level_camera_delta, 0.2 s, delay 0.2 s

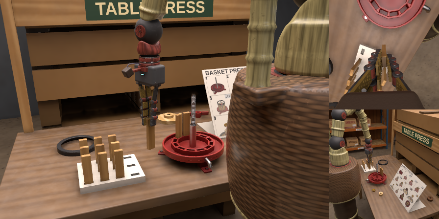R -51 342 907, -1 100 0, 68 1 -73, 10. Base. Camera 526, -1 32 95, 100 2 0

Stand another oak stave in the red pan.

R561498579501441499490 B500500500
